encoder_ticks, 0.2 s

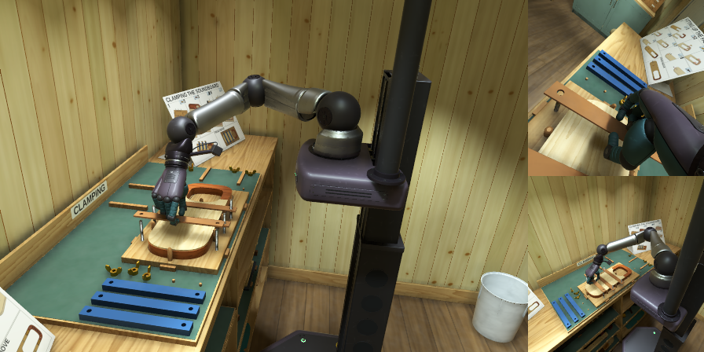R joints 42 91 81 107 -73 50 -33, 445 193 106, -4 0 -100, 1 100 0, 12, tips 17 28 107, 17 65 108, 6 45 63, -10 42 56, -22 41 51. Torso joints 837. Base. Camera 125 1067 647, 11 -91 -41, -99 -14 5
2527,3087,2966,3265,1217,2613,1676,12,17,28,107,17,65,108,6,45,63,-10,42,56,-22,41,51,837,0,0,2048

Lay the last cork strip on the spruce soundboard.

2518,3087,2960,3254,1219,2621,1671,0,17,34,104,19,57,104,6,45,63,-10,41,57,-21,42,51,837,0,0,2048
